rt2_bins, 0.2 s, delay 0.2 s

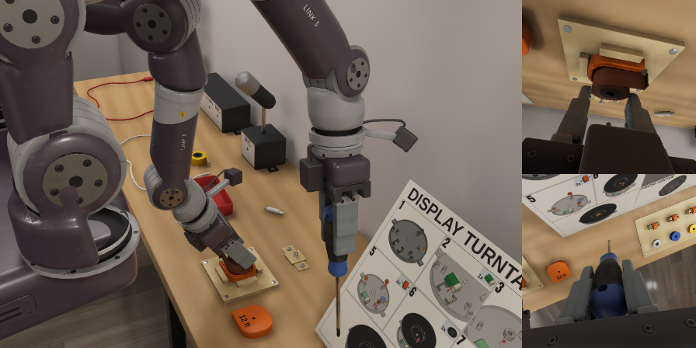R 366 -292 1120, -5 -19 -98, -33 -92 20, 33. L 383 -34 916, 58 -9 -81, 16 99 1, 44. Base. Camera -80 -723 1589, 51 69 -52, 81 -58 1

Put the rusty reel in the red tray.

0 128 128 128 128 128 128 251 130 136 143 128 128 139 147 128 128 128
